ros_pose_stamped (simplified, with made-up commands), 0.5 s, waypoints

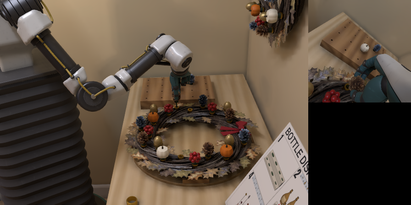R 483 -275 81, 0 0 -100, 50 87 0, 27, tips 16 25 124, 24 67 125, 6 67 125, -10 43 56, -22 41 51. Base. Camera -140 -1354 721, 39 79 -47, 88 -47 -6
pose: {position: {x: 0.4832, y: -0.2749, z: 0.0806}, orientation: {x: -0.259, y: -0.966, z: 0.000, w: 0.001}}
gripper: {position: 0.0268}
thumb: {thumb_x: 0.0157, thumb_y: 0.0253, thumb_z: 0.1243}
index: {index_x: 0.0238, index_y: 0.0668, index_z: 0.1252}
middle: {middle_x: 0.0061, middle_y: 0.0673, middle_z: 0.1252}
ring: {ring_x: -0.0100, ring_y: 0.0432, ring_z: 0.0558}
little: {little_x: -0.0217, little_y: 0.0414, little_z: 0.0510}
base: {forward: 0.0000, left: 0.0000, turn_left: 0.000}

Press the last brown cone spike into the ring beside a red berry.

pose: {position: {x: 0.4839, y: -0.2748, z: 0.0596}, orientation: {x: -0.259, y: -0.966, z: 0.001, w: 0.000}}
gripper: {position: 0.0119}
thumb: {thumb_x: 0.0172, thumb_y: 0.0424, thumb_z: 0.1201}
index: {index_x: 0.0222, index_y: 0.0580, index_z: 0.1226}
middle: {middle_x: 0.0060, middle_y: 0.0591, middle_z: 0.1225}
ring: {ring_x: -0.0102, ring_y: 0.0435, ring_z: 0.0557}
little: {little_x: -0.0213, little_y: 0.0414, little_z: 0.0510}
